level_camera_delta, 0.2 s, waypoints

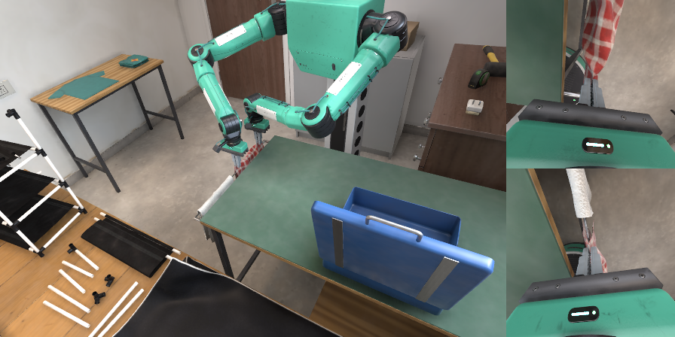R -169 863 1044, 0 100 0, -85 0 52, 3. L -71 866 1205, 0 100 -1, -86 1 51, 2. Base. Camera 1610, -7 65 76, 99 11 0

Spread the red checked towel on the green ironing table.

R500495499500500500503 L501495500500500499498 B500500500
